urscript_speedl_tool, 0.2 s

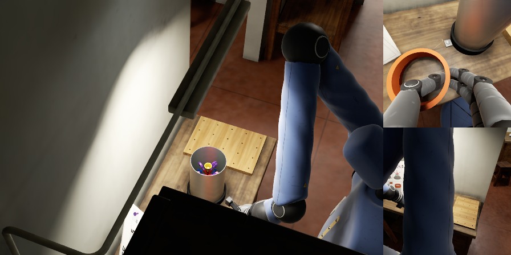R 132 1632 927, -36 87 34, 68 0 73, 1, tips 0 -12 176, 15 11 177, -15 12 178. Camera 1655, 1 78 63, 100 -2 0

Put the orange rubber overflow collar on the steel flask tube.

speedl(in_tool([0.071, 0.002, -0.124, 0.01, 0.00, -0.02]), a=5)
rq_move(255)
set_thumb([0.000, 0.000, 0.000])
set_index([0.000, 0.000, 0.000])
set_middle([0.000, 0.000, 0.000])
